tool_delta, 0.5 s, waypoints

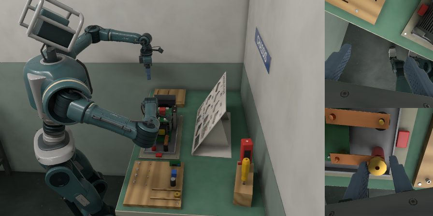R -86 939 1267, -1 100 0, 21 0 -98, 33. L -116 780 1698, 0 100 0, 11 0 -99, 84. Base. Camera 995, -2 51 86, 100 4 0

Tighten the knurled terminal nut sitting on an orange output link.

R501501501501500365500 L500501499 B500500500
